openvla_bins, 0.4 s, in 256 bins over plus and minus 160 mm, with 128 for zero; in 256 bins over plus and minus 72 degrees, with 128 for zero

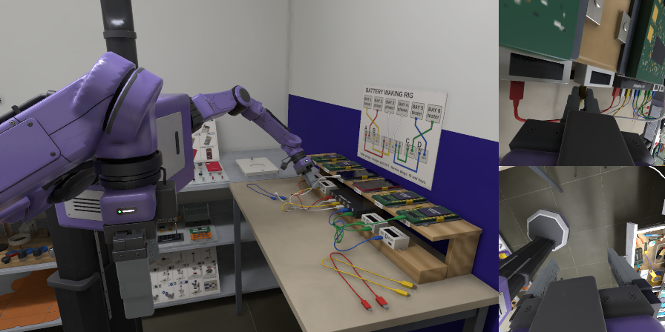R -127 132 389, 1 95 30, 21 29 -93, 94. L 275 85 1367, 45 88 -15, 19 -26 -95, 14. Base. Camera 556, -1 -95 -30

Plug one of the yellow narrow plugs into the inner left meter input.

128 128 128 128 128 128 255 128 126 129 126 128 127 0 128 128 128
